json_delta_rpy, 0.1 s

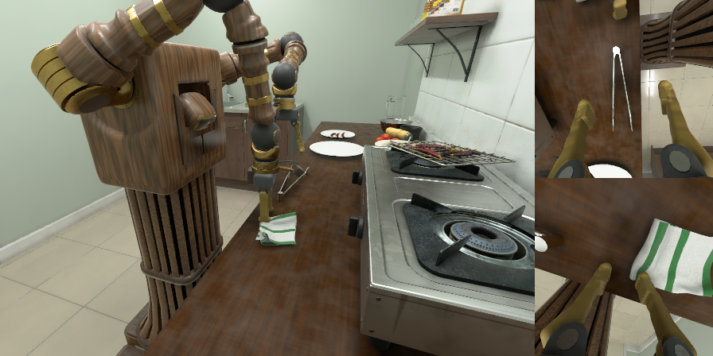R 350 -52 20, 0 0 -100, 17 -99 0, 40. L 347 122 146, 1 -9 -100, -98 -17 0, 100. Camera 548 -608 369, -30 87 -39, 95 32 -1

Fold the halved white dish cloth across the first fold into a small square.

{}
